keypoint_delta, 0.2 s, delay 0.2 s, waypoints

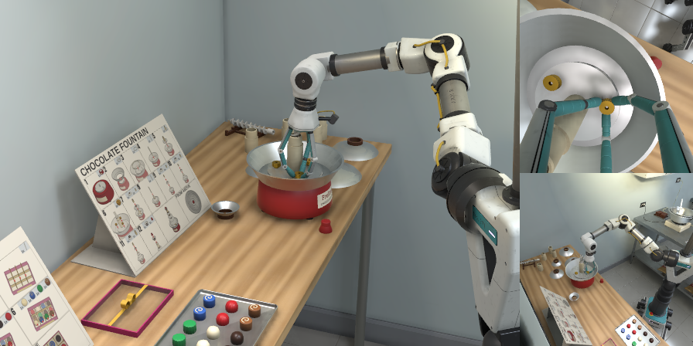R 111 955 2082, -5 100 7, -44 4 -90, 19, tips 0 -15 198, 14 8 199, -14 7 199. Base. Camera 1078, 0 42 91, 100 0 0

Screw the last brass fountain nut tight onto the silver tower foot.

R497500498504500487508500521t500508497i485492495m516492494 B500500500
